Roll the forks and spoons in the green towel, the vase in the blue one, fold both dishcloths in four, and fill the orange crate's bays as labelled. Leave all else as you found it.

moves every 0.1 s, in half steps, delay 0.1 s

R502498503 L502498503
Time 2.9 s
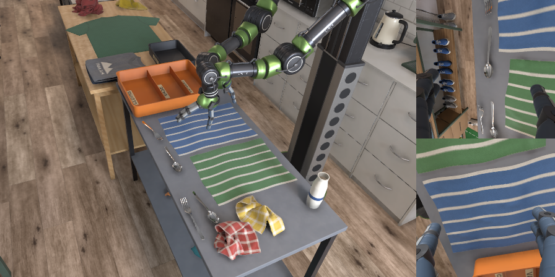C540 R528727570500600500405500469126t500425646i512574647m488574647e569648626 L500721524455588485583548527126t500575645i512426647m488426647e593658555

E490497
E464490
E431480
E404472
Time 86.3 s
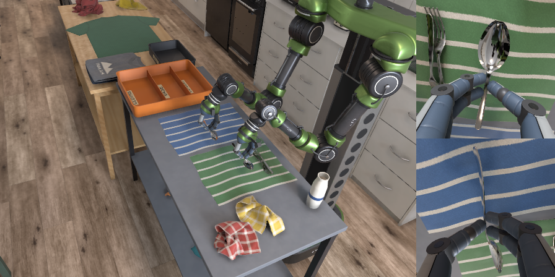C540 R518749553500600500596501529000t500492644i512508646m488507646e595742599 L556753512499600500410499457002t500511645i512493646m488491646e644745518

R571500533 L581512529
R564500529 L574514526500502500500
R547498522 L562520522
R531498514 L547524517
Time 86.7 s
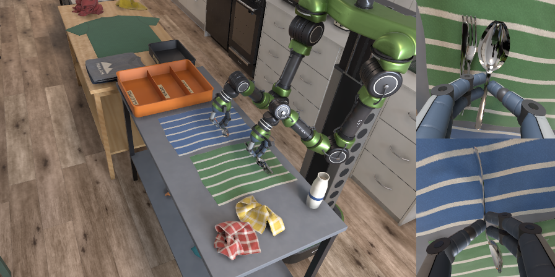C540 R530750559500600500596500529000t500492644i512508646m488507646e604745605 L570755517499600500410499457002t500511645i512493646m488491646e658748519

R516498508m500493497 L534528513
R507500503 L523530508
L515528505
L510524502
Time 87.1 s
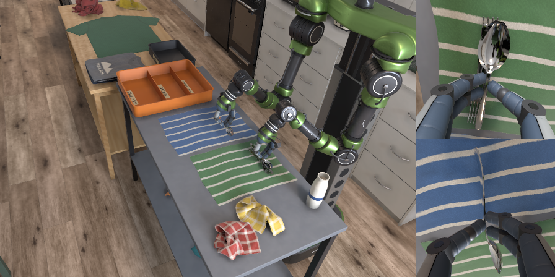C540 R534749561500600500596500529000t500492644i512508646m488507646e607746606 L577760519499600500409499458002t500511645i512493646m488491646e667748518

L505520503
L504518502
L504512502
L502506501
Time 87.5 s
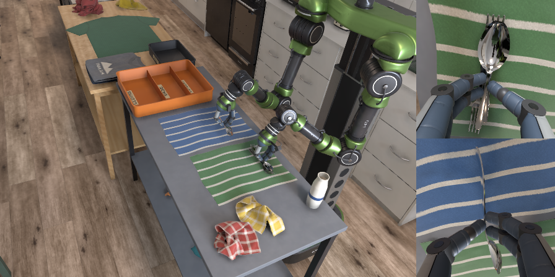C540 R534750561500600500596500529000t500492644i512508646m488507646e607746606 L578764519500600500409500458002t500511645i512493646m488491646e670748518

hold
hold
hold
hold
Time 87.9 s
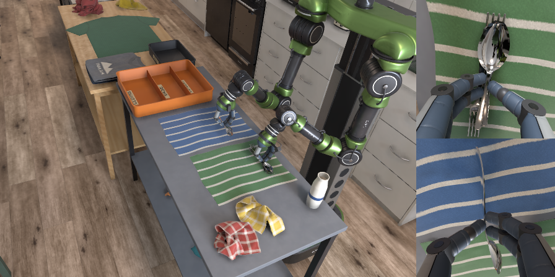C540 R534750561500600500596500529000t500492644i512508646m488507646e607746606 L578765519500600500409500458002t500511645i512493646m488491646e670748518

hold
hold
L501500498
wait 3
Lt500494498i500505498m500504498
Lt500498499i500502499m500502499
Lt500501500i500499500m500499500
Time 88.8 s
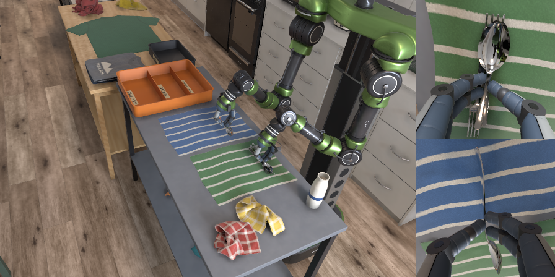C540 R534750561500600500596500529000t500492644i512508646m488507646e607746606 L578765519500600500409500458002t500511645i512493646m488490646e670748518

Lt500502500i500498500m500498500
Lt500503500i500497500m500496500
Lt500504500i500495500m500495500
Lt500507500i500491500m500491501
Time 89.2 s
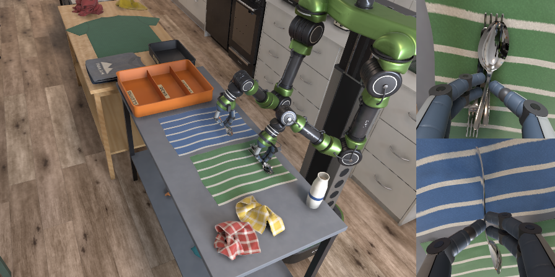C540 R534750561500600500596500529000t500492644i512508646m488507646e607746606 L578765519500600500409499458008t500514646i512491646m488488646e670748518

Lt500505500i500492500m500491501
Rt500504499 Lm500491501
Lm500495500
Lm500501500
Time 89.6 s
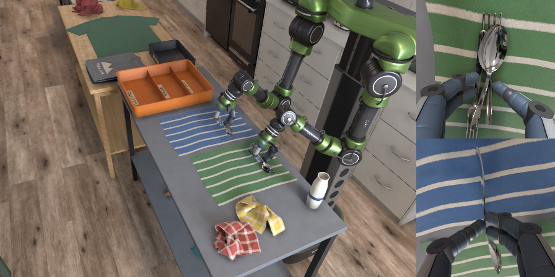C540 R534750561500600500596500529000t500491645i512508646m488507646e607746606 L578765519500600500409500458022t500519646i512482646m488479647e670748518

Lm500503500
Rt500506497
hold
hold
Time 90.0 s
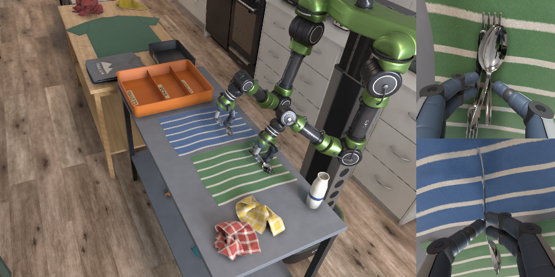C540 R534750561500600500596500529000t500492645i512507646m488506646e607746606 L578765519500600500409500458021t500519646i512482646m488481647e670748518

L502490501
L502480501
L502472501
L502472501
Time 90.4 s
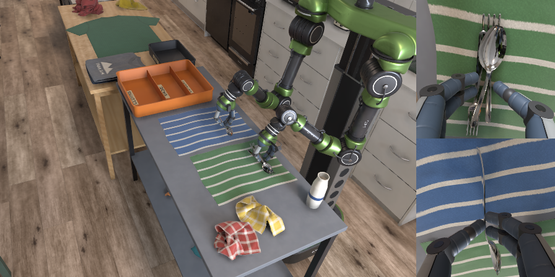C540 R534750561500600500596500529000t500492644i512507646m488506646e607746606 L578763519499600500409499458021t500519646i512482646m488481647e670748518

R505498498 L506472496
R511498494 L510470489500498500500t500504500i500496500m500497500
R521498488500498500500 L515468476500494500500t500509500i500490500m500491500
R530498483 L521466464500492500500t500509500i500491500
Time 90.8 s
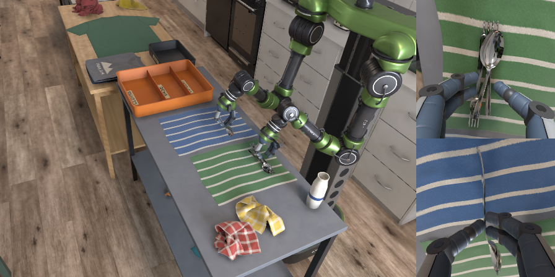C540 R535749560500600500596500529000t500492644i512507646m488506646e607746606 L579758518499600500410499457024t500521646i512480646m488480647e668748518

R538498476500496500500 L527464451500492500500
R544498472500496500500 L533462443500490500500
R547498469500496500500 L534464441500490500500
R549500465 L535468443500490500500
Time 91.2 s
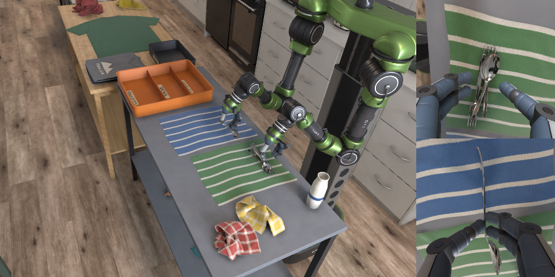C540 R542749556500600500595500531000t500492644i512507646m488506646e610747606 L583751509499600500412499452040t500529646i512473647m488472647e668748518

R550502459500498500500 L532476449498490499500
R552502454500498500500 L531484453498492499500
R555502448 L528490458498494499500
R557502445500498500500 L527492460500494500500
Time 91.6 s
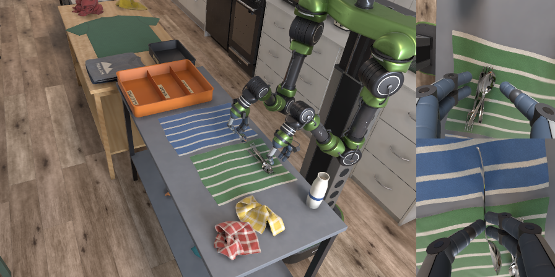C540 R551750548500600500595500533000t500492644i512507646m488506646e612747606 L589748500499600500415499447040t500529646i512472647m488472647e668748518

R556502440 L528494462500494500500
R556502442498498499500 L528496464500494500500
R555502444 L524496467498494499500
R551504447498498499500 L522496471
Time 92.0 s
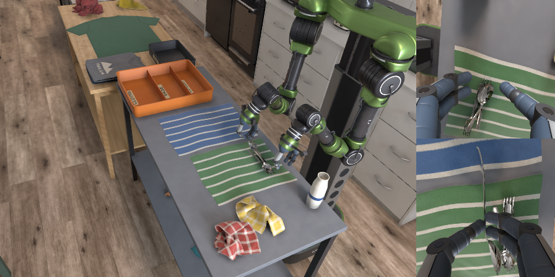C540 R560751538500600500594500534000t500492644i512507646m488506646e614747603 L593747493499600500417500444040t500529646i512472647m488472647e671748518

R544506452 L516496479
R538508456500498500500 L511498485500498500500
R533510462
R530512463
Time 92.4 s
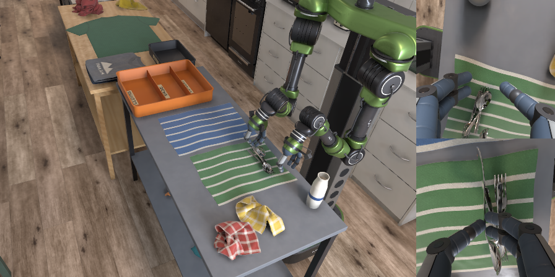C540 R568752529500600500594500535000t500492644i512507646m488506646e614746599 L596746489500600500418500443040t500529646i512472647m488472647e672748519

R527512466498498499500
R525512465
R527512466
R526512468500498500500
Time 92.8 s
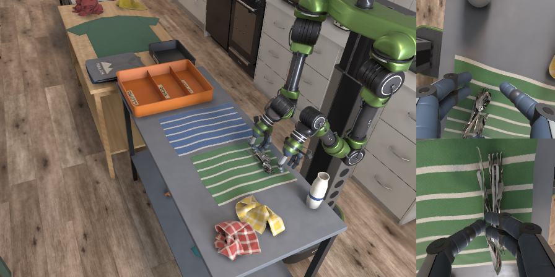C540 R572754522500600500594500535000t500492644i512507646m488506646e615745597 L596746489500600500418500443040t500529646i512472647m488472647e672748519

R519508478
hold
hold
hold
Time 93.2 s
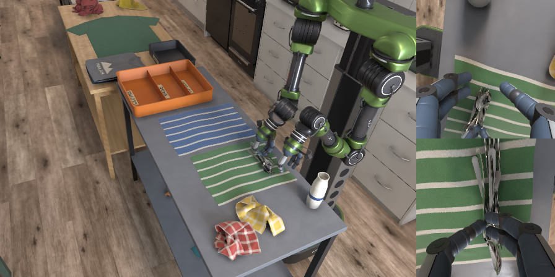C540 R575756519500600500593500536000t500492644i512507646m488506646e616745595 L596746489500600500418500443040t500529646i512472647m488472647e672748519

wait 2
R503506503495500511500
R505512504489500524500
R506516505485498533500
R505516504484498534500
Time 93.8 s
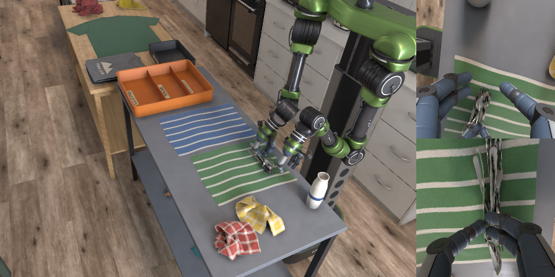C540 R575757519494600498593506536000t500492644i512507646m488506646e617746598 L596746489500600500418500443040t500529646i512472647m488472647e672748519

R504516506485498533500
R505514504487498529500
R505512504489498524500
R505512503492498518500
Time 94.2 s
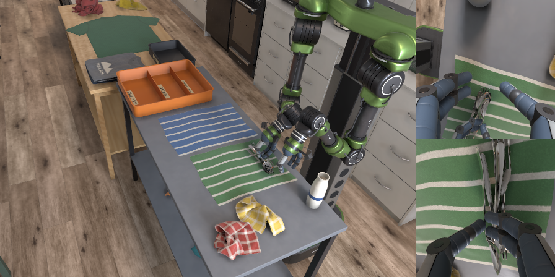C540 R575760519474596489589528535000t500492644i512507646m488506646e622748608 L596746489500600500418500443040t500529646i512472647m488472647e672748519

R505512504493500515500
R504510502493500510500
R504510502494500508500
R504508502497500507500
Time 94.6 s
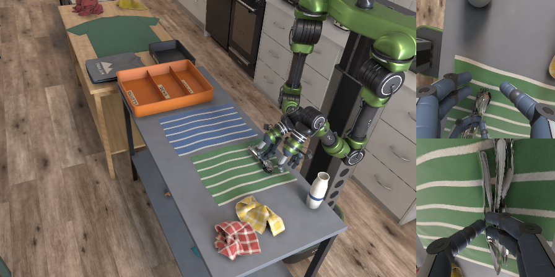C540 R576762519465592484586538534000t500492644i512507646m488506646e623748614 L596746489500600500418500443040t500529646i512472647m488472647e672748519

R503506503497500505500
hold
hold
hold
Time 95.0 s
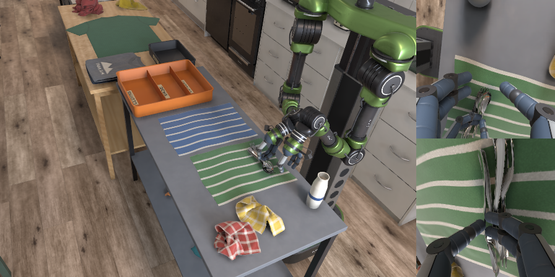C540 R576763519462591482584542534000t500491644i512507646m488505645e623748616 L596746489500600500418500443040t500529646i512472647m488472647e672748519

hold
Rt500504499i500496499m500497499
Rt500501500i500499500m500499500
Rt500499500i500501500m500501500
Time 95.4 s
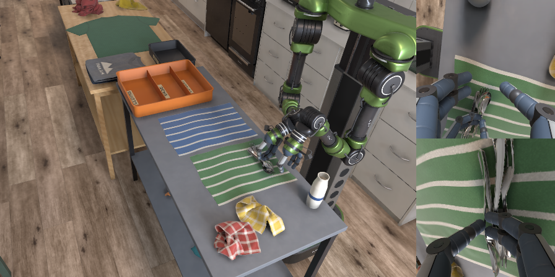C540 R576763519462591482584542534000t500491645i512508646m488505645e623748616 L596746489500600500418500443040t500529646i512472647m488472647e672748519

Rt500498500i500502500m500502500
Rt500497499i500504500m500504500
Rt500496500i500505500m500506501
Rt500491500i500512500m500514501
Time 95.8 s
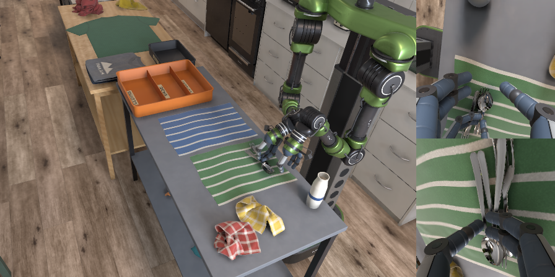C540 R576763519462591482584542534002t500488645i512509646m488506645e623748616 L596746489500600500418500443040t500529646i512472647m488472647e672748519

Rt500492501i500514501m500517502
Ri500514501m500518502
Ri500512502m500517503
Ri500511502m500516503
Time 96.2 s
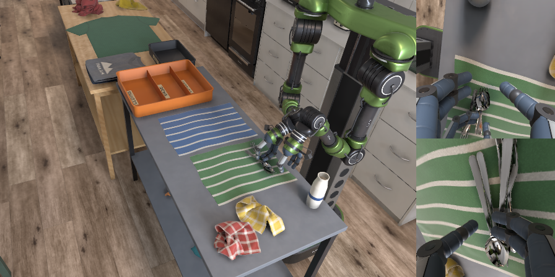C540 R576762519462591482584542533019t500480645i512518645m488515644e623748616 L596746489500600500418500443040t500529646i512472647m488472647e672748519

Rt500499500i500509503m500515504
Ri500509503m500515504
Ri500508503
Rm500515504
Ri500507503m500515505
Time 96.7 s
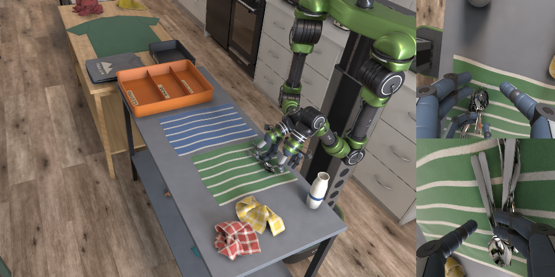C540 R576762519462591482584542533024t500479645i512521646m488518645e623748615 L596746489500600500418500443040t500529646i512472647m488472647e672748519

hold
hold
hold
R505502503503500499500t500495500i500511502m500521504
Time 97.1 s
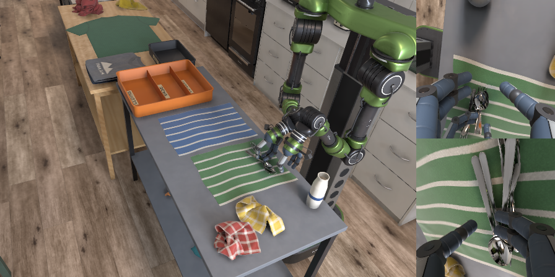C540 R576762519462591482584542533024t500479645i512521647m488519646e623748615 L596746489500600500418500443040t500529646i512472647m488472647e672748519

R507492503504500495500t500492500i500516502m500526503
R509484504505500494500i500516501m500527502
R508480506506500492500i500512500m500524501 L502498501
R507476510504500491500i500501499
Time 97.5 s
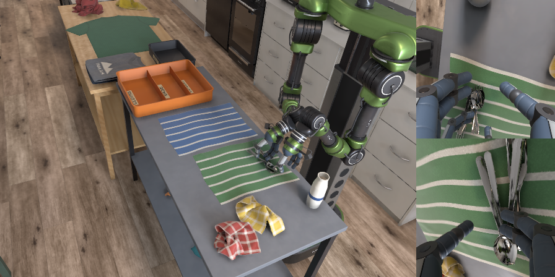C540 R577760520464592483585539534042t500473645i512533648m488531648e623748614 L596746489500600500418500443040t500529646i512472647m488472647e672748519

R505472518505500489500t500493500i500500499m500507499
R499472530506500487500i500498499m500493499
R494474541508500484500m500489498
R490476550508500482500m500490499
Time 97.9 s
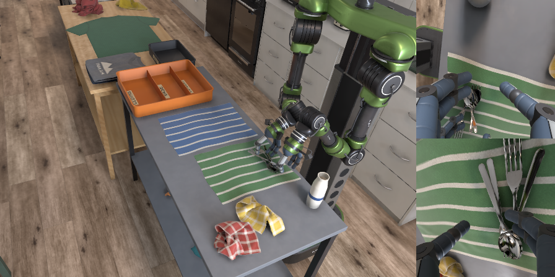C540 R577756522471595487588532535056t500467645i512535647m488545648e623748612 L596746489500600500418500443040t500529646i512472647m488472647e672748519

R488476559509500480500m500494499
R486478564510500478500m500497500
R485478566510500478500
R486478564510500478500
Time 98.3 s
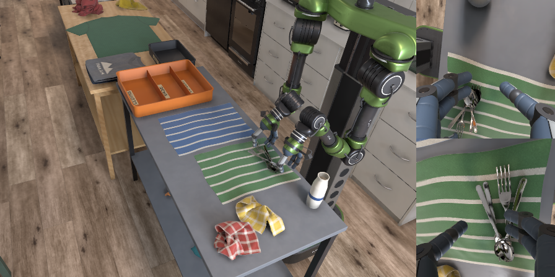C540 R575752532482598492591520537053t500465645i512535647m488535646e622748612 L596746489500600500418500443040t500529646i512472647m488472647e672748519

R487478560511500481500
R491484542509500486500
hold
hold
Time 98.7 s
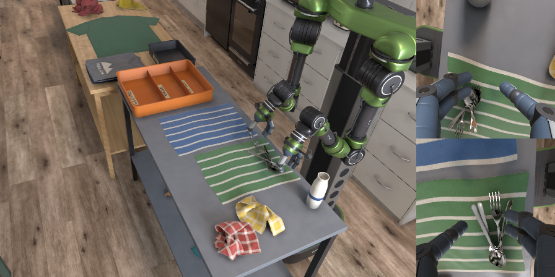C540 R573748543494600497592506537053t500465645i512535647m488534647e621748612 L596746489500600500418500443040t500529646i512472647m488472647e672748519

hold
hold
R505506494t500491500i500508500m500508500
R507512485501498498500t500483500i500516500m500517500
